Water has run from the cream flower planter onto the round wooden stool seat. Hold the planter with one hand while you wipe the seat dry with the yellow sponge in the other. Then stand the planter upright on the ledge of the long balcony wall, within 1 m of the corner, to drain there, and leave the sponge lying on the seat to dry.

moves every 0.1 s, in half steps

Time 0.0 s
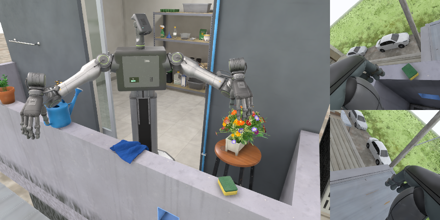C526 R345642491500600500508500400114t518487647i525624648m505625649r485625645l467623622e315637581 L592628512500600500492500600114t518513647i525376648m505376649r485375645l467377622e607628601

R500498502 L500498502
Lt500502500i500497499m500499500
Lt500510496i500488495m500493497r500497499l500499499
Lt499519490i500478486m500484490r500488493l499493496
L499498504t500525483i500475480m500473481r500479486l498484488
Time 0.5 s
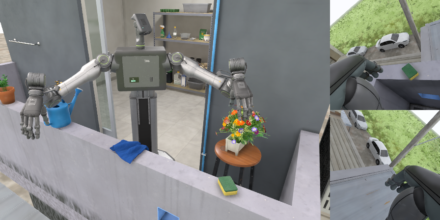C526 R345642491500600500508500400114t518487647i525624648m505625649r485625645l467623622e315637581 L592628512500600500492500600114t517526641i525361641m505365643r485368641l467375621e607628601

Lt501521484m500477481r500478484l498479483
Lt500513488i500492491m500486487r500481484l498480482
Lt497506494i500496495m500495494r500490490
Lt499502497r500495494
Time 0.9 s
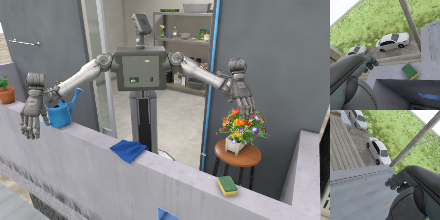C526 R345642491500600500508500400114t518487647i525624648m505625649r485625645l467623622e315637581 L591628512500600500492500600114t516543626i525347627m505346627r485346623l464353602e607628601

Ll499496495
Rt500498500i500503499m500501500
Rt500490496i500512494m500507496r500503498l500501499
Rt499480490i500520488m500512492r500512493l499507496
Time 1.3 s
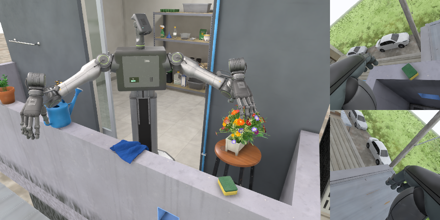C526 R345642491500600500508500400114t518482645i525630646m505628647r485627644l467622623e315637581 L592628512500600500492500600114t517544625i525346625m505345626r485345622l463350598e607628601

Rt501474483i500524482m500521485r500523485l498516488
Rt503478483i500520482m500520484r500524482l498521483
Rt502488488i500512487r500514487l498520482
Rt499495494m500510491r500507493
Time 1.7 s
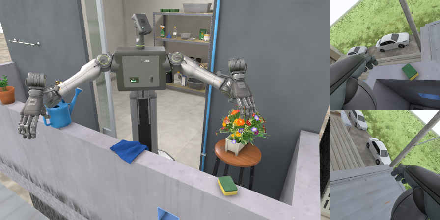C526 R345642491500600500508500400114t520457627i525653627m505650630r485651626l465644605e315637581 L592628512500600500492500600114t517544625i525346625m505345626r485345622l463350598e607628601

Rt497499497r500505495
Rt498499499i500501499l499504495
R499494504 L500494502
R499486504e505490495 L500486502e495490493
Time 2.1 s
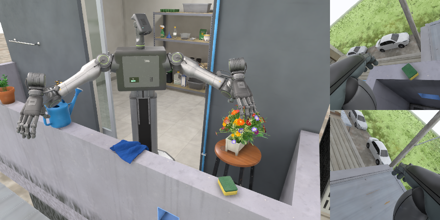C526 R345642491500600500508500400114t517456626i525654625m505655626r485655622l463650598e315637581 L592628512500600500492500600114t517544625i525346625m505345626r485345622l463350598e607628601

R499472504e507476495 L500472502e495476493
R500454502e507460495 L499454504e495460495
R499440504e507448493 L499440504e495448493
R499430504e505440491 L499430504e495440491
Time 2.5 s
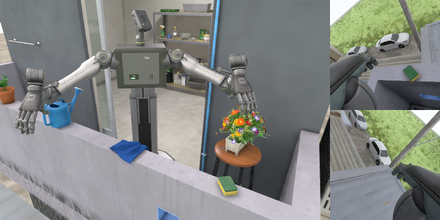C526 R345635491500600500508500400114t517456626i525654625m505655626r485655622l463650598e315632581 L591621512500600500492500600114t517544625i525346625m505345626r485345622l463350598e607622601

R500430502e505438491 L500428502e494438489
R500434502e507440493 L500434502e495440491
R500434502e507440493 L500434502e495440493
R500436502e507442495 L500438502e495442493
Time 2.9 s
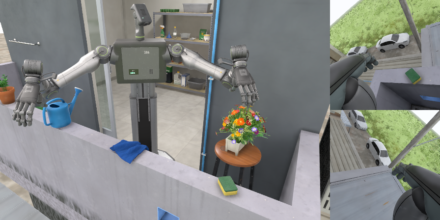C526 R345625491500600500508500400114t517456626i525654625m505655626r485655622l463650598e315622581 L591610512500600500492500600114t517544625i525346625m505345626r485345622l463350598e607612600

R500436502e507442495 L501438504e495442493
R500438502e507444495 L501440504e495444495
R500438502e507444495 L501438504e495444493
R499440504e507446495 L500440502e495444493
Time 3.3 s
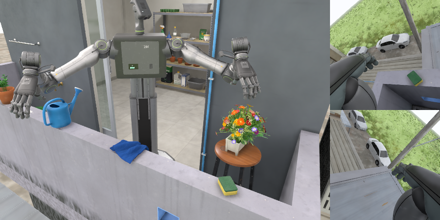C526 R345615491500600500508500400114t517456626i525654625m505655626r485655622l463650598e315612581 L592601512500600500492500600114t517544625i525346625m505345626r485345622l463350598e607603600

R499438504e507444493 L500436502e493444491
R499442504e507448495 L500442502e493448493
R500442502e507448493 L499442504e495448493
R500444502e507450495 L499446504e495450495
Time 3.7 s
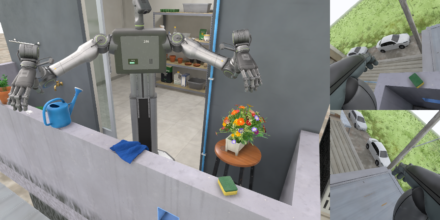C526 R345606491500600500508500400114t517456626i525654625m505655626r485655622l463650598e315603581 L592592512500600500492500600114t517544625i525346625m505345626r485345622l463350598e607594600

R500452502e509452497 L499450504e494452497
R499464504e508464499 L499462504e494464497
R499478504
R499490504
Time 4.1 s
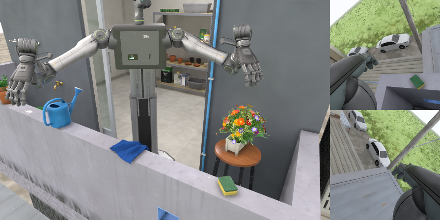C526 R345601491500600500508500400114t517456626i525654625m505655626r485655622l463650598e315596581 L592586512500600500492500600114t517544625i525346625m505345626r485345622l463350598e607587601

L500496502
hold
hold
hold
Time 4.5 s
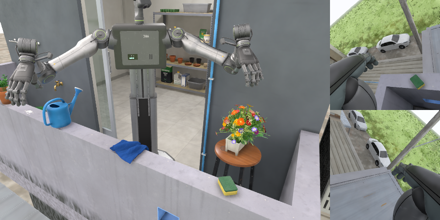C526 R345601491500600500508500400114t517456626i525654625m505655626r485655622l463650598e315596581 L592587512500600500492500600114t517544625i525346625m505345626r485345622l463350598e607587601

L497500504
L489524504498498498500t500496503i500503504m500504504r500504504l501503504
L477552503499496496500t500498502i500501501m500501501r500505505l501504505
L461588504497494493500t500489508i500506504m500504502
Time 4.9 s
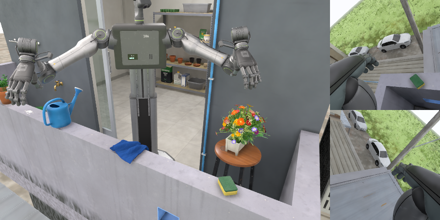C526 R345601491500600500508500400114t517456626i525654625m505655626r485655622l463650598e315596581 L590591512501600500490500600114t517541628i525348627m505348628r485349626l464354602e606589601

L448610508495492493500t500498501i500502502m500502502r500501501
L439626515491490495500t500497501i500502501m500502501r500500501
L434630522488488496500t501489506i500508504m500505503
L430630532486486498500t500501500i500499500m500499500
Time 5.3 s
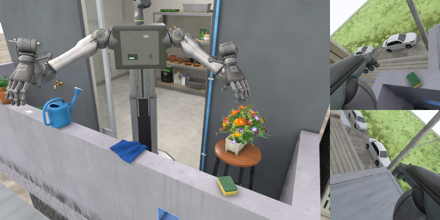C526 R345601491500600500508500400114t517456626i525654625m505655626r485655622l463650598e315596581 L581611513505600495485505599114t518532633i525354631m505352631r485349627l464354603e600607605

L429628540484486500500t500495504i500502502m500501501r500501500
L428626550481484503500t500507495i500496499m500498500
L427622558479482507500t500504497
L427618568476480513500
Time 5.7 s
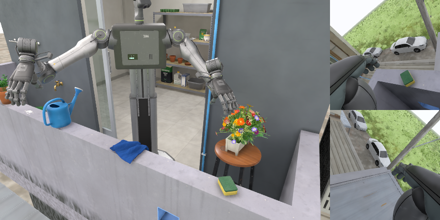C526 R345601491500600500508500400114t517456626i525654625m505655626r485655622l463650598e315596581 L569631520504599485476515596114t518537630i525351630m505350631r485350627l464354603e588629616

L430614578474478514500
L436608592471474518500
L441602600469472520500
L448596607466470523500
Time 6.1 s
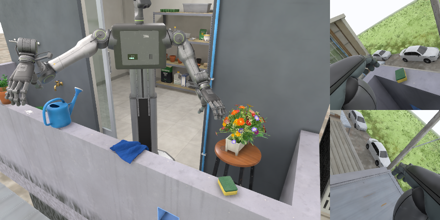C526 R345601491500600500508500400114t517456626i525654625m505655626r485655622l463650598e315596581 L558648533498595469461527588114t518538630i525351630m505350631r485350627l464354603e571649638

L455592613466470523500
R502498502 L464592616464474525500
L468594619466476525500
L473600615466482527500
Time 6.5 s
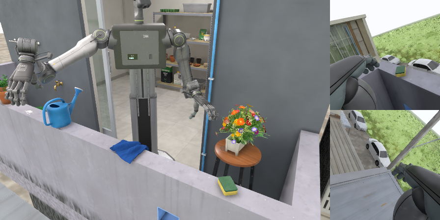C526 R345601491500600500508500400114t517456626i525654625m505655626r485655622l463650598e315596581 L552662549492587451445537575114t518538630i525351630m505350631r485350627l464354603e548660671

L473604611468488528500
L474610607469494530500
L476612604469496532500
L482612607468496536500
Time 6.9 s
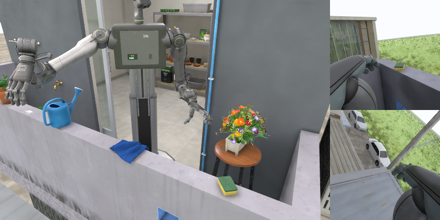C526 R344601491500600500508500400114t517456626i525654625m505655626r485655622l463650598e315596581 L547679565482575437436539566114t518538630i525351630m505350631r485350627l464354603e532657699

L490606606470496536500
L497582587475496529500
L505552561483496520500
L508530540490496513500
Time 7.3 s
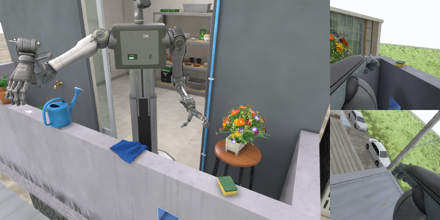C526 R345601491500600500508500400114t517456626i525654625m505655626r485655622l463650598e315596581 L545691578473563427429538559114t518538630i525351630m505350631r485350627l464354603e526651713

L508520527495496509500
L508520526495498507500
L504518525495498507500
L506518525495498507500
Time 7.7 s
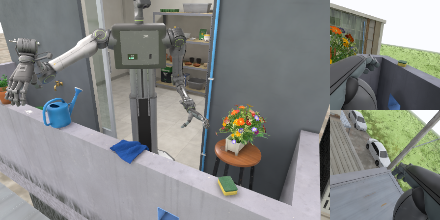C526 R345601491500600500508500400114t517456626i525654625m505655626r485655622l463650598e315596580 L546694581471560425426536557114t518538630i525351630m505350631r485350627l464354603e526650716

L508518526495496507500
L510518526495496507500
L510520526493494507500
L521530546488490512500
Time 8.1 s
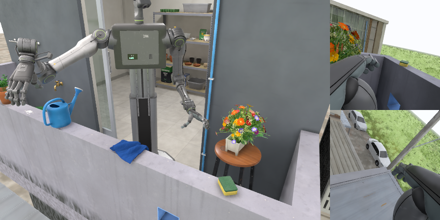C526 R345601491500600500508500400114t517456626i525654625m505655626r485655622l463650598e315596581 L547697585470556423424535554114t518538630i525351630m505350631r485350627l464354603e526648718

L539546577483482518500
L559558604478476523500
L575560618476470523500
L585554618477464521500
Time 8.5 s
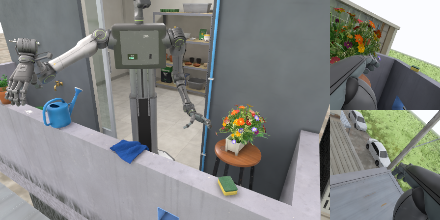C526 R345601491500600500508500400114t517456626i525654625m505655626r485655622l463650598e315596581 L556704599475543413414531541114t518538630i525351630m505350631r485350627l464354603e527646722

L594548615477462517500
L599542610480458513500
L603538606480456511500
L606532601480454509500
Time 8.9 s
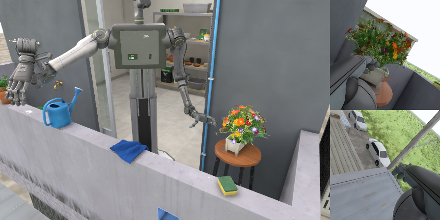C526 R345601491500600500508500400114t517456626i525654625m505655626r485655622l463650598e315596580 L572710616492532405405527517114t518538630i525351630m505350631r485350627l464354603e530644725

L609530595481452507500
L609528583481450507500
L609530571481450507500
L609530553483450508500
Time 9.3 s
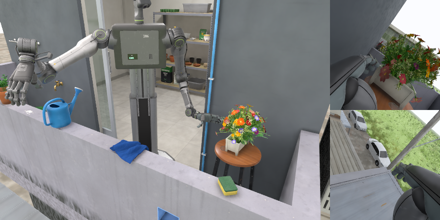C526 R345601491500600500508500400114t517456626i525654625m505655626r485655622l463650598e315596580 L590715630515522404403524490114t518538630i525351630m505350631r485350627l464354603e533645722

L610532533482450510500
L611536500480454513500
L612538468479458517500
L611536434479468521500
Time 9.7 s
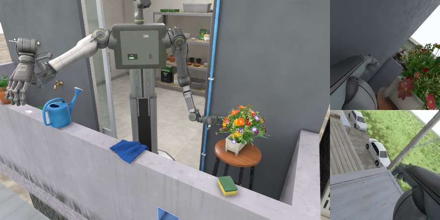C526 R345601491500600500508500400114t517456626i525654625m505655626r485655622l463650598e315596580 L608720631537513408407515465114t518538630i525351630m505350631r485350627l464354603e539651711

L609530409481478521500
L604522402483490520500
L597512405487498516500
L584504426492502511500
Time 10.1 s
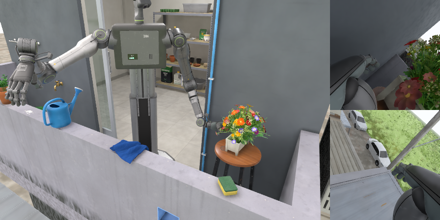C526 R345601491500600500508500400114t517456626i525654625m505655626r485655622l463650598e315596580 L625723616541509409409502459114t518538630i525351630m505350631r485350627l464354603e550655694

L567500447497504508500
L543498470
hold
hold
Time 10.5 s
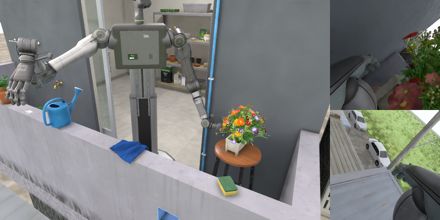C526 R345601491500600500508500400114t517456626i525654625m505655626r485655622l463650598e315596581 L631723611539509408408500461114t518538630i525351630m505350631r485350627l464354603e556655688

hold
hold
hold
L505498491498506500500
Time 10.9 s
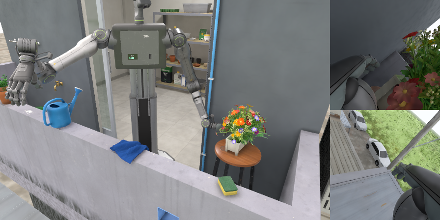C526 R345601491500600500508500400114t517456626i525654625m505655626r485655622l463650598e315596581 L631723611539509408408500461114t518538630i525351630m505350631r485350627l464354603e556655688

L509496479496514497500
L516494464492524497500
L521494453492532497500
L526492447494534499500
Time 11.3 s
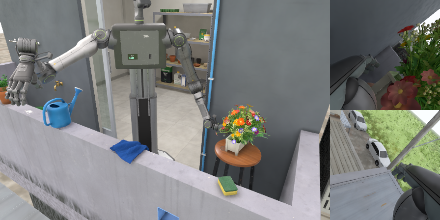C526 R345601491500600500508500400114t517456626i525654625m505655626r485655622l463650598e315596581 L633722605527505404404500473114t518538630i525351630m505350631r485350627l464354603e560655683

L530494448498536500500
L533494452502532500500
L533494456506530501500
L532494462508526501500
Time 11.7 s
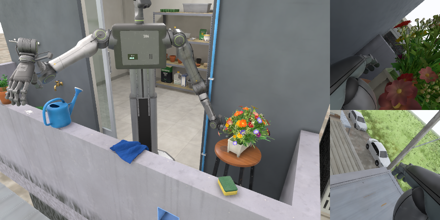C526 R345601491500600500508500400114t517456626i525654625m505655626r485655622l463650598e315596581 L637721597510505401400500490114t518538630i525351630m505350631r485350627l464354603e567653673

L527496470508522501500
L519498481506514501500
hold
hold
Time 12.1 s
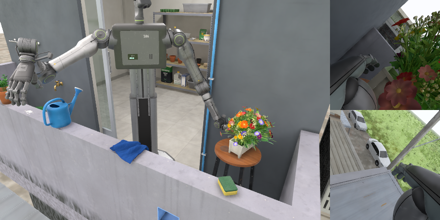C526 R345601491500600500508500400114t517456626i525654625m505655626r485655622l463650598e315596581 L640721593502508400400500498114t518538630i525351630m505350631r485350627l464354603e572651668

Lt500499503i500502502m500502502r500501501
Lt500495506i500505505m500505505r500505504l501503503
Li500505505m500505505
Lt500496504i500506505m500506505r500505504
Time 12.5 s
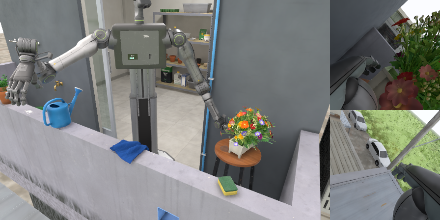C526 R345601491500600500508500400114t517456626i525654625m505655626r485655622l463650598e315596581 L640721593502508400400500498114t517534635i525355635m505354636r485355630l465357606e572651668

Lt501497502i500507505m500506505r500504504l501501502
Li500507505m500506504r500504504
Li500506504m500506504r500504504l501502502
Lt500499500i500505504m500506504r500505504l501503504
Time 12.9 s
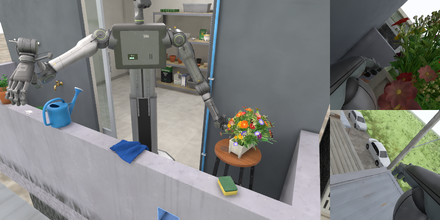C526 R345601491500600500508500400114t517456626i525654625m505655626r485655622l463650598e315596581 L640721593502509400400500498114t518531637i525363641m505362641r485359635l466359608e572651668

Lt500498501i500505504m500505504r500505504l501503503
Lt500497501i500505503m500505503r500506504l501504504
Lt500496502i500507504m500506503r500506504l500506505
Lt500496503i500507504m500506503r500506503l500506505
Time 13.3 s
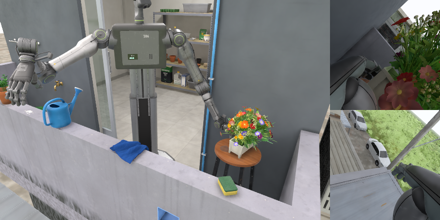C526 R345601491500600500508500400114t517456626i525654625m505655626r485655622l463650598e315596581 L640721593502509400400500498114t518526639i525369645m505369645r485367640l467365614e572651668

Lt500495503m500505503r500506503l500505504
Lt500495503i500502501m500504503r500505503l500504503
Li500500499m500504502r500504503l500505503
L500498502t500496502m500505501r500504502l500505503
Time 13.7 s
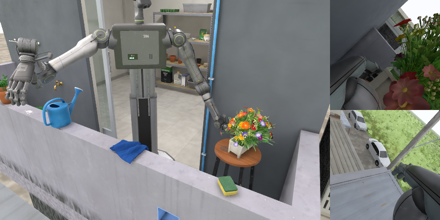C526 R345601491500600500508500400114t517456626i525654625m505655626r485655622l463650598e315596581 L640721593502508400400500498114t518521642i525372647m505374648r485372644l467371618e572651668

Lt500496503m500505501r500506501l500505504
Lt500495503m500500501r500506501l500505504
Lt501495503i500499500m500498500
Lt501494503r500505500l500505503
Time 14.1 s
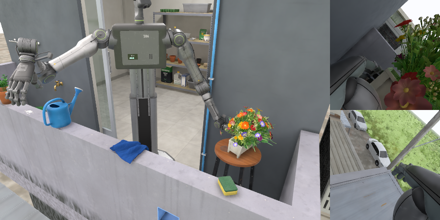C526 R345601491500600500508500400114t517456626i525654625m505655626r485655622l463650598e315596581 L640721593502509400400500498114t518516646i525371646m505374649r485379645l467377622e572651668

Lt500495502m500499499r500504500l500504502
Lt500495502r500504500
Lt500495502r500505500
Lt500497501l500499499
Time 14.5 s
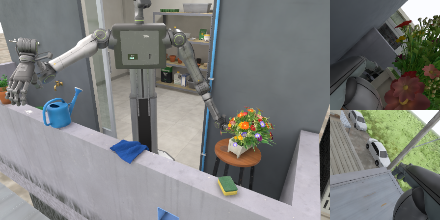C526 R345601491500600500508500400114t517456626i525654625m505655626r485655622l463650598e315596581 L640721593502509400400500498114t518510648i525371646m505374648r485384645l467380624e572651668

Lt500497500r499500500l500498499
Lt500497500r500498500
Lt500497500
Lt500496500
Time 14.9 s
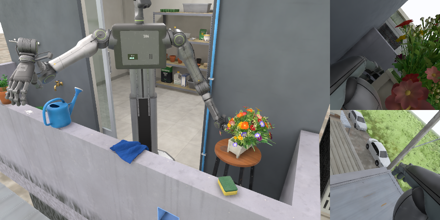C526 R345601491500600500508500400114t517456626i525654625m505655626r485655622l463650598e315596581 L640721593502509400400500498114t518506648i525371646m505374648r485383645l467378623e572651668

Lt500495500
hold
Lt500496500
Lt500496500
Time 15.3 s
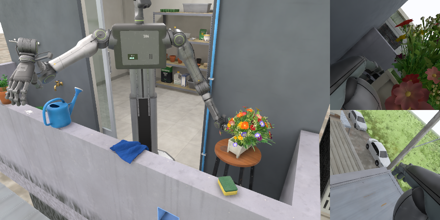C526 R345601491500600500508500400114t517456626i525654625m505655626r485655622l463650598e315596581 L640721593502509400400500498110t518500648i525371646m505374648r485383645l467378623e572651668

Lt500496500
Lt500495500l500497498
Lt500494500
Lt500493500l500497498
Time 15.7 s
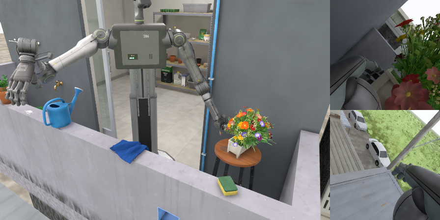C526 R345601491500600500508500400114t517456626i525654625m505655626r485655622l463650598e315596581 L640721593502509400400500498104t518494648i525371646m505374648r485383645l467376621e572651668

Lt500491500l500498499
Lt500490500
Lt500489500
Lt500488500
